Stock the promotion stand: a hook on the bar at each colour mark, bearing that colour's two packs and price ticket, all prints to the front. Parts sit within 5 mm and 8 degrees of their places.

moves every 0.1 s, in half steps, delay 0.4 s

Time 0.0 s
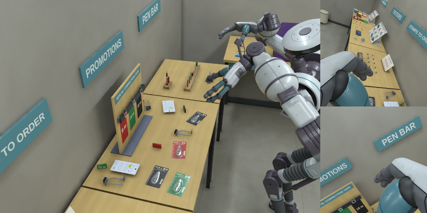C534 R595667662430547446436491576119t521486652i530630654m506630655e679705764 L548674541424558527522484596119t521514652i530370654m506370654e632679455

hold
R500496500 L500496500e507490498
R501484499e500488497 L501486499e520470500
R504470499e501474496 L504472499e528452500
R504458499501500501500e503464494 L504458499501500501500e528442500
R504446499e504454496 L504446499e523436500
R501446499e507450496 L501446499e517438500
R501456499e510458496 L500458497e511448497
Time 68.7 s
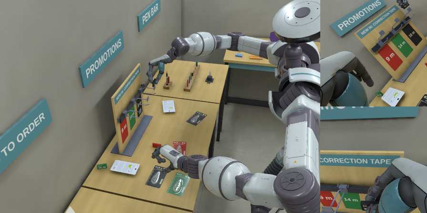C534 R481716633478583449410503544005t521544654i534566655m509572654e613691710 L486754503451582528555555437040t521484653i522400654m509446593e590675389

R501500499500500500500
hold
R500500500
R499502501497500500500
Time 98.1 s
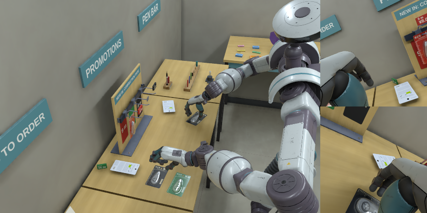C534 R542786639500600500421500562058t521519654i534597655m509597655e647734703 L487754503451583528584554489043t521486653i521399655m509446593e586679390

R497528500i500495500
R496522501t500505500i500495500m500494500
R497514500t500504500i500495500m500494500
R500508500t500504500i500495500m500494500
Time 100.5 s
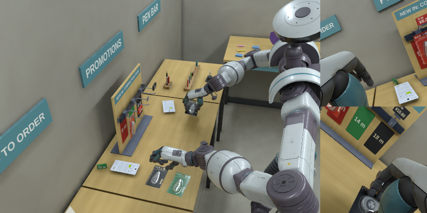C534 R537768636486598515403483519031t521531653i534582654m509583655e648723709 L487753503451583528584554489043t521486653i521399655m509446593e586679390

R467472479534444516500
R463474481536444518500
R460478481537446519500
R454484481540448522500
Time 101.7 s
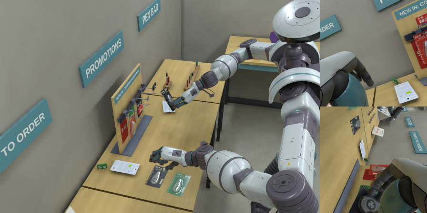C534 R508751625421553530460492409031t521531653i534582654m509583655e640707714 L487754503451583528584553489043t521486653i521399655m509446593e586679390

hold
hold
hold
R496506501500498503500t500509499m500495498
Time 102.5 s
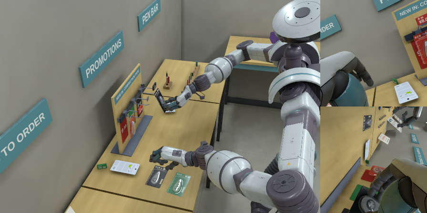C534 R498754626412541526471500404031t521531653i534582654m509583655e634709712 L487754503451583528584554489043t521486653i521399655m509446593e586679390

R492506500
hold
hold
hold
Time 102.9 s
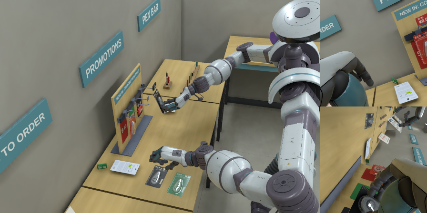C534 R495756627411538526472500404031t521531654i534582654m509582654e635712711 L487753503451583528584554489043t521486653i521399655m509446593e586679390

R490506504503502506500
R480514506504502513500
R475520506506502517500
R473516508506502520500
R470516508507502524500
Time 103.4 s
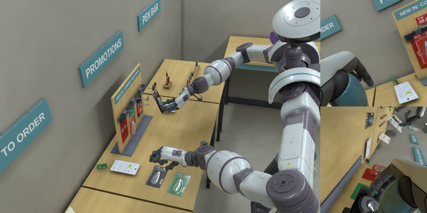C534 R495756627411538526472500404031t521531654i534582654m509582654e634712711 L487754503451583528584554489043t521486653i521399655m509446593e586679390

R466516509509502525500
R463514509509500525500
R462510511507500524500
R463512512506500520500
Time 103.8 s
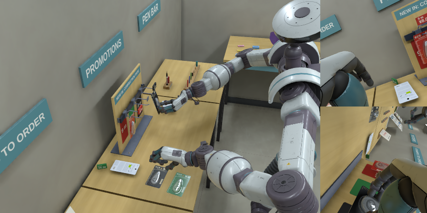C534 R489759629408527529471501404031t521531654i534582654m509582654e635723707 L487754503451583528584554489043t521486653i521399655m509446593e586679390

R462510511506500520500
R461508512506500520500
R465512511506500517500
R473508508504502513500
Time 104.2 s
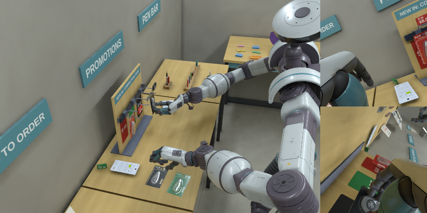C534 R481761631405509530470501405031t521531654i534582654m509582654e638740697 L487753503451583528584554489043t521486653i521399655m509446593e586679390

R485506505502502507500
R493506502
hold
hold
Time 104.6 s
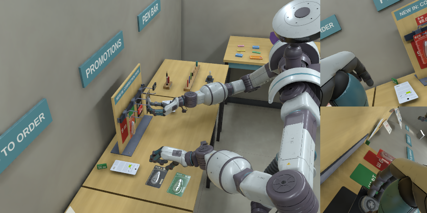C534 R473762634405495529471501404031t521531654i534582654m509582654e639757682 L487754503451583528584553489043t521486653i521399655m509446593e586679390

R500504500500500500500
hold
hold
R500500500
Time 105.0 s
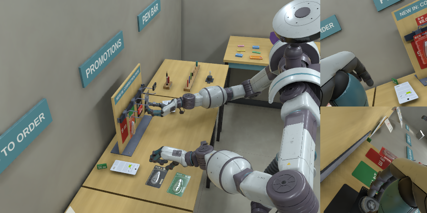C534 R471763634405492530470501405031t520531654i534581654m509582654e639762676 L487753503451583528584554489043t521486653i521399655m509446593e586679390

hold
hold
hold
hold
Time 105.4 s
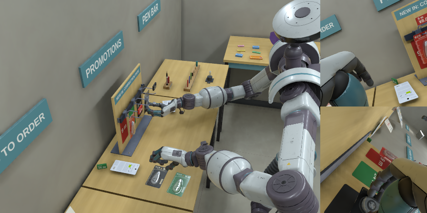C534 R471763634405492530470501405031t520531654i534581654m509582654e639762676 L487754503451583528584554489043t521486653i521399655m509446593e586679390

hold
hold
hold
Rt503508499i499498500
Rt501504499i500499500m500497499
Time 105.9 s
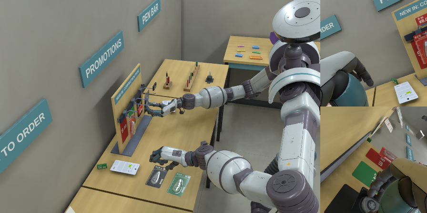C534 R471763634405492530470501405031t520531654i534581654m509582654e639762676 L487754503451583528584554489043t521486653i521399655m509446593e586679390

Rt499500500i501500500m500501500
Rt500499500i500501500
Rm500501500
Rt500499500i500502500m500501500
Rt501497500i500505500m500505500
Rt501495500i500507500m500507500
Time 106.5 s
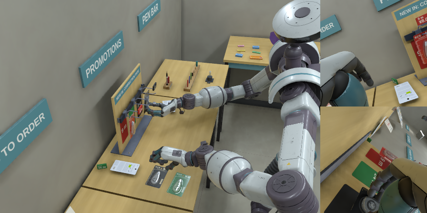C534 R471763634405492530470501405032t519530654i534581655m509583654e639762676 L487754503451583528584554489043t521486653i521399655m509446593e586679390

Rt502497500i500506500m500505500
hold
hold
hold
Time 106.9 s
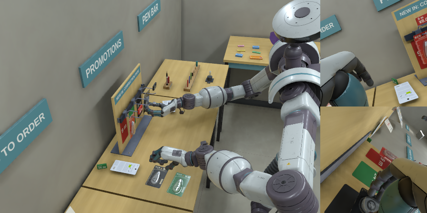C534 R471763634405492530470501405035t520529654i534584655m509585655e639762676 L487754503451583528584554489043t521486653i521399655m509446593e586679390

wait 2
R518500495i500501500m500501500
R538500489t500498500i500502500m500502500
R551502485
R556500482
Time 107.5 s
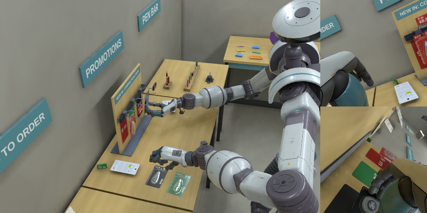C534 R471763634405492530470501405044t521526654i534590655m509590655e639762676 L487754503451583528584554489043t521486653i521399655m509446593e586679390

R566500480
R575500477
R579500476
R576500476
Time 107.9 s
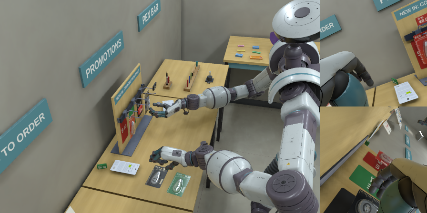C534 R479763632405492530470501405047t521524654i534592655m509592655e645762678 L487754503451583528584554489043t521486653i521399655m509446593e586679390

R559500482
R539500488
R518500495
R506502497
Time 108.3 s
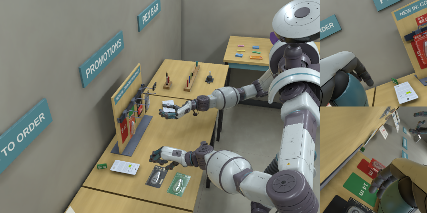C534 R495763627405492530470501405048t521524654i534592655m509592655e658763679 L487754503451583528584554489043t521486653i521399655m509446593e586679390

hold
hold
hold
Rt500496500i499506501m499495497
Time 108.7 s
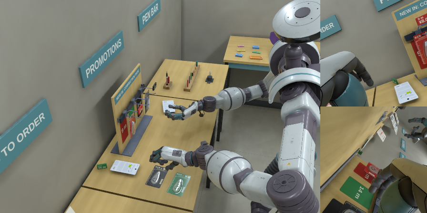C534 R502763625405492530470501405048t521524654i534592655m509592655e666763678 L487754503451583528584554489043t521486653i521399655m509446593e586679390

Rt500484501i495518502m498479485
Rt500473500i493525501m498465461
Rt501473499i491525498m500472451
Rt500478497i492519496m501487459
Ri495511497m501496483
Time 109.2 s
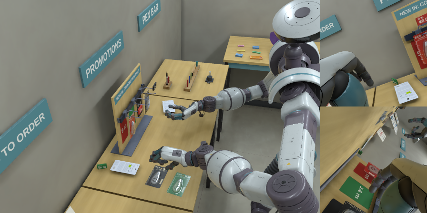C534 R502763625405492530470501405050t521522654i533596655m509588652e667763678 L487754503451583528584554489043t521486653i521399655m509446593e586679390

Rm501499492
Rm500500496
hold
R499498504499504499500t500506501i500499500
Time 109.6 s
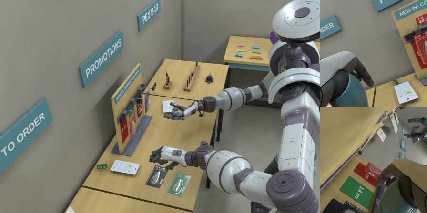C534 R502763625405492530470501405080t521490653i523626654m508555598e667763678 L487754503451583528584554489043t521486653i521399655m509446593e586679390

R498492526484520490500t500509501i499496501
R497488550468536478500i499495501
R496490568460546470500i500493501
R494496581458550468500t500503501i500493502m500500499
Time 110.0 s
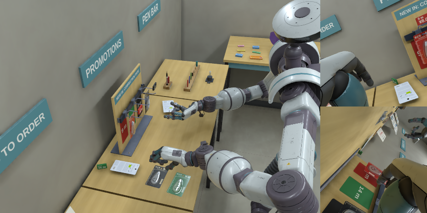C534 R502763625405492530470501405084t521487652i522629653m508554593e667763678 L487754503451583528584554489043t521486653i521399655m509446593e586679390

R494504589458550468500t500500501i500497500m501500500
R493508593458550468500i500499500e456484513
R492512598457550467500t500499500e452486509
R490518602457550467500
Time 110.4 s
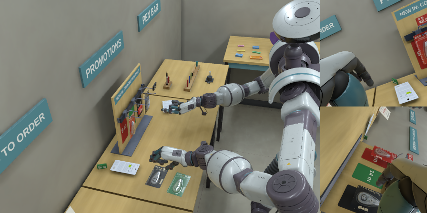C534 R502762637417516553445487418072t521496653i521622654m508554593e662758684 L487753503451583528584554489043t521486653i521399655m509446593e586679390

R489528601457550467500m499500500
R490538596460550467500
R490552585463548470500
R491562572467542474500
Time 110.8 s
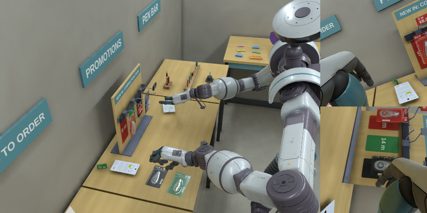C534 R502766658447552567417482448071t521496654i521620655m509554593e654755687 L487753503451583528584554489043t521486653i521399655m509446593e586679390

R494558547476528482500
R498544526487516490500
R499522510
hold
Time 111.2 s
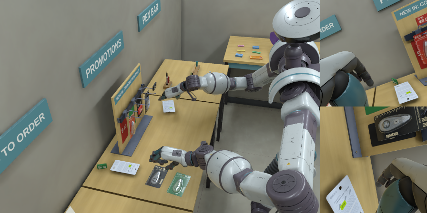C534 R501777677484578560402493483071t521496654i521620655m508554593e643756685 L487754503451583527584553489043t521486653i521399655m509446593e586679390

R500500500
hold
hold
hold
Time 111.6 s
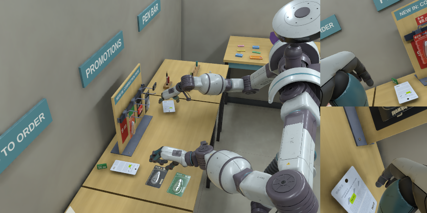C534 R501784682496584554400499494071t521496654i521620655m508554593e639757681 L487754503451583528584554489043t521486653i521399655m509446593e586679390

R499512501t500502500i500497500
R497524500t500503500i500495500
R497528500t500503500i500495500
R494522500t500503500
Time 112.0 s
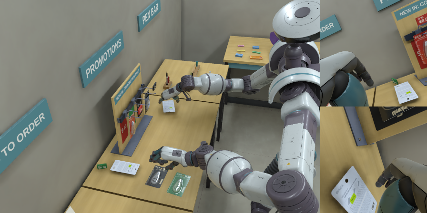C534 R501784682495584554400499494071t521496654i521620655m508554593e639758681 L487754503451583528584554489043t521486653i521399655m509446593e586679390

R497518500t500503500
R500512500
R500504500i500497500m500500499
Rt500499500i500499500m501500500
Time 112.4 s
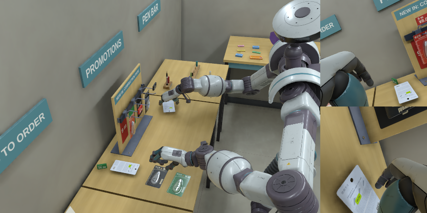C534 R500789682495584554400499494065t521499654i521614655m508554593e639759680 L487754503451583528584554489043t521486653i521399655m509446593e586679390

hold
Rt500503500i500496500m500500499
Rt500500499i500498500m499500500
Rt500502500i500496500
Rt500503500i500495500m500500501
Rt500505500
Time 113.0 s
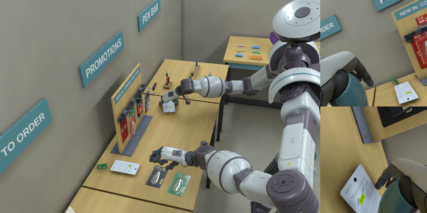C534 R500791682495584554400499494060t521502654i521611655m509554592e639759680 L487754503451583528584554489043t521486653i521399655m509446593e586679390

Ri500495500
Rt500504500i500495500
Rt499500500i500499500
Rt500504500i500497500m500500499
Rt500507500i500495500m500499496
hold
Rt500507500i501493500m500500496
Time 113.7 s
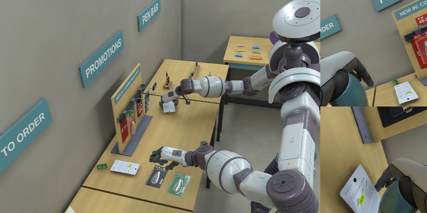C534 R500791682495584554400499494053t521506653i521604655m508554593e639759680 L487754503451583528584554489043t521486653i521399655m509446593e586679390

Ri501492500m500500496
Rm500500496
Rm500500496
Lt500503501i501495501m499500505
Rt501507500m500500496 Lt500511501i504486501m499497525
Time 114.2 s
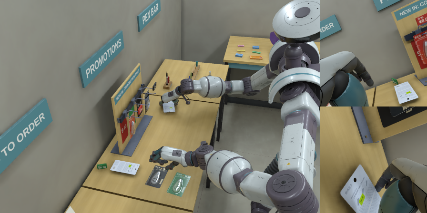C534 R500791682495584554400499494050t521508653i521603655m508554588e639759680 L487754503451583528584554489043t521486653i521399655m509446593e586679390

Lt500520500i506480500m498471550
Lt500523498i509483499m500434552
Rm500502498 Li508486498m501437532
Lt501508498m503459509
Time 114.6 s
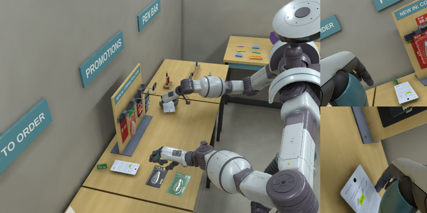C534 R500791682495584554400498494050t521508653i521603655m508554584e639759680 L487754503451583528584554489047t521488654i522395656m508446597e586679390

Lm502481500
Lt500501500
hold
R500498500 Lt500495501i501501500m500501499
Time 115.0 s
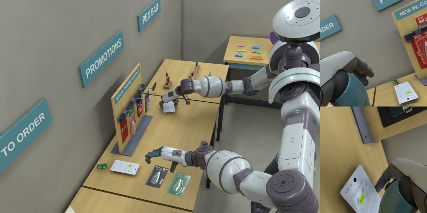C534 R500791682495584554400498494050t522509653i521603655m508555580e639759680 L487754503451583528584554489114t521512652i532372654m508383655e586679390

R501478499499500501500 Lt500493502i501505501m500504500
R506452497499500504500 L501498501499502501500t500493501i500504500m500505500
R514426491492502509500e513484521 L510488518492520503500t500495501i500499499m500506501
R527414484482504513500e522486524 L522478535482542505500t500497500i500496498m500505500
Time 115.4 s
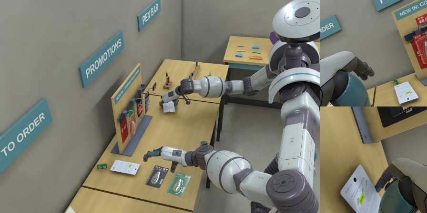C534 R500791682495584554400499494050t522509653i521603655m508556579e639759680 L487754503451583528584554489119t521514652i533372654m509370655e586679390

R541408472472506515500e531490519 L531470549476556510500i501495498m500504500
R556414459463508512500 L536470560476562513500i501491498
R564416451458510509500 L538468567482562516500i501490497
R568428444453510505500 L539472571488562519500t500503499i500492498
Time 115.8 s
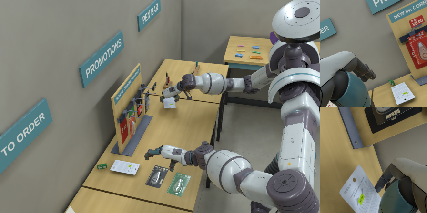C534 R502780680492586551400494495050t522509653i521603655m508556579e640757682 L488752506452583529581554479106t521506653i533382657m509377655e586679390

R570438437452508504500 L541476573490564521500t500498501i500498500m500502500
R568446435452508501500 L538474573493562524500t500499500i500497499m500500499
R551462450460506498500 L528480558499546518500i500501500m500499500
R531478468473504496500 L518490536500528511500i500503499m500499500
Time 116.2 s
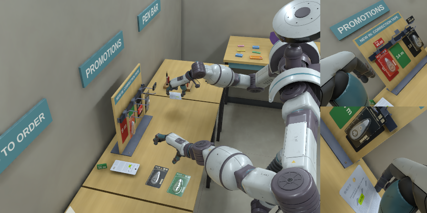C534 R514762670486595527401484503050t522509653i521603655m508556579e648756685 L496746518456583534557555439106t521505653i534377656m509380655e588676389

R517488477482502496500 L512494525502518507500
R514490480484502496500 L509494522503514506500i500503500
R517490480484502496500 L509494520503514506500
R517488480484502496500t499506500 L510494521502516507500i500501500
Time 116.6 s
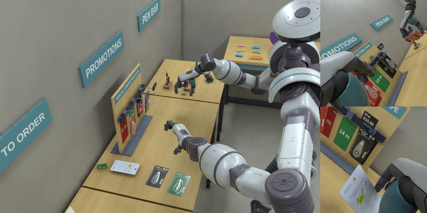C534 R526752658485599498402485512050t522509653i521603655m508556579e655759683 L503741532459579546522558421106t522504654i534375655m509380654e584679391

R517488480486502497500 L510492521503516508500
R519484469477504495500 L513492532504522513500
R527478449460504489500 L525488555510536521500
R529474433446504484500 L532482576519546527500e472598534
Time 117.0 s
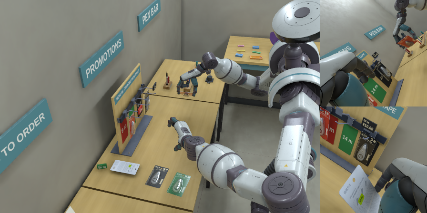C534 R530750653487598487402489515050t522509653i521603655m508556579e656761681 L506740536461576552511559420104t522504653i533379655m509380654e583683392

R520476428440504476500 L533484584527548526500
R506480428444500468500 L533486587536546526500
R492484431454494458500e423494490 L528486589544540526500
R480488434462490450500e419458533 L526492591550534526500
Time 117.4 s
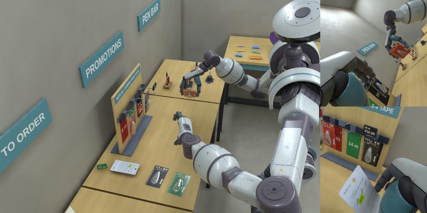C534 R535746643492594466402498519050t521509653i521603655m508556579e655764678 L510737546464568564486563424104t521504653i533380655m509380654e580691395

R471490438469488445500e413430561 L523494594551526527500
R466496440475488445500e413422561 L522496599549520527500
R463498431474490450500e416438535 L514496600541514526500
R466498428474494458500e428456514 L509494595532510522500
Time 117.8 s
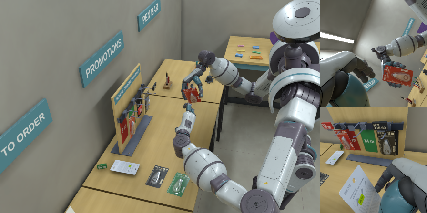C534 R537741626514574434405529513050t521509653i521603655m508556579e645767671 L518733565477541588452574453104t521504653i533380655m509380654e574719407

R476502441483496472500e453472505 L503496572519506512500
R487500459491498486500e476488499 L501496545509502506500
R495498479 L502498518
hold
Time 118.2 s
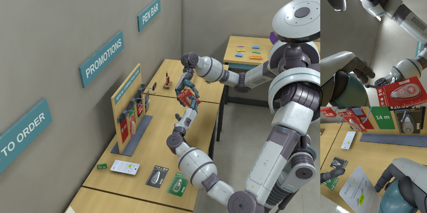C534 R531739612544549425423564496050t521509653i521603655m508556579e627753682 L522730586486505599433573486104t521504653i533380655m509380654e571749432

hold
Rt501506500
hold
Li500501500m500501500
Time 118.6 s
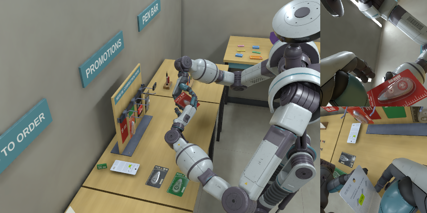C534 R529738605550540423430571491050t521509653i521603655m508556579e619750681 L522730594487498599430571492104t521504653i533380655m509380654e569756445

L500500508t500497500i500504500m500504500
L499502518503498500500t500496500i500505500m500505500
L499502524t500496500i500505500m500505500
L498502523501498501500t500499500i500501500m500501500
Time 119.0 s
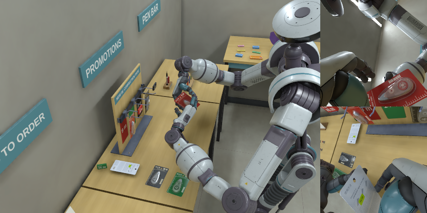C534 R529738605549540423429570491050t521509653i521603655m508556579e620750681 L522729594487499599430571492104t521504653i533380655m509380654e569756445

R500500500 L497500517501498501500t500497500i500502500m500502500
L499502510t500499500
hold
Li500499500m500499500
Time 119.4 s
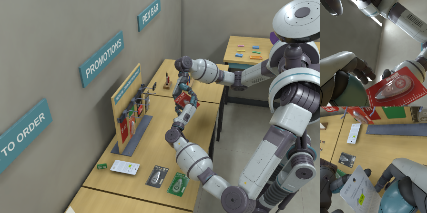C534 R529739605549540423429570491050t521509653i521603655m508556579e620750681 L522730598486497599430571492094t522500654i533385655m509385654e568758448

L500500500t500499500i501500500m500500501
Lm500501500
Lt500501500i500501500m500501500
Lt500498500i500504500m500504500
Lt500497500i500505500m500505500
